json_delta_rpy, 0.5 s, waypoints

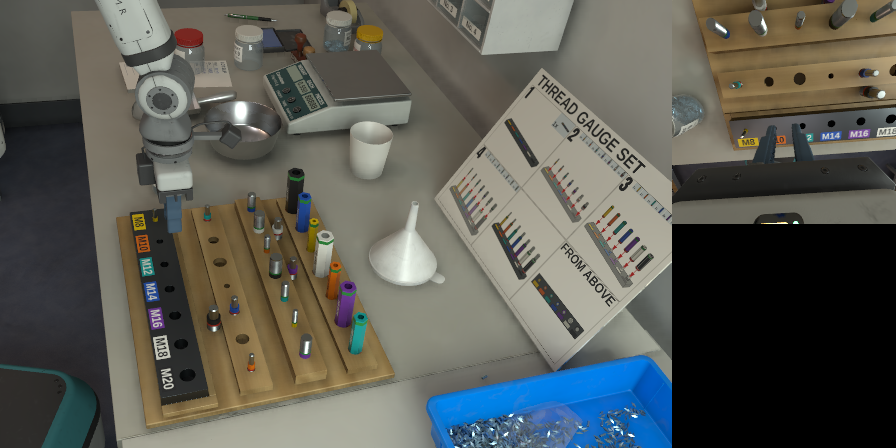R 469 57 94, 0 0 -100, 37 -93 0, 22. Base. Camera 694 -756 782, 2 77 -63, 99 6 10

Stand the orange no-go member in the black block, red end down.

{"arm": {"position": {"x": 118.8, "y": -161.6, "z": -10.1}, "rotation": {"roll": -0.1, "pitch": 0.0, "yaw": 0.0}}}
